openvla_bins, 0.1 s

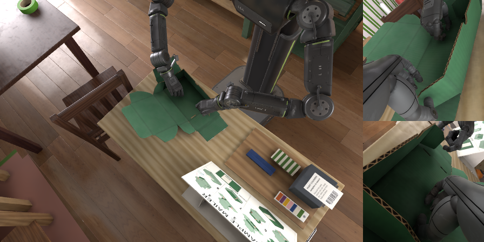R -18 -142 1231, 7 41 91, 55 74 -38, 9, tips 14 24 87, 15 55 87, 6 37 61, -8 34 54, -18 33 49. L 114 -52 1136, 4 32 95, 100 4 -6, 18, tips 14 -18 91, 14 -60 91, 5 -36 62, -8 -34 56, -18 -33 50. Base. Camera 1071, -11 -38 -92

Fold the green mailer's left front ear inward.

128 128 128 128 128 128 56 128 128 128 128 128 128 128 128 128 128 128 128 128 128 128 121 121 136 137 142 147 56 128 128 128 128 128 128 128 128 128 128 128 128 128 128 128 128 128 128
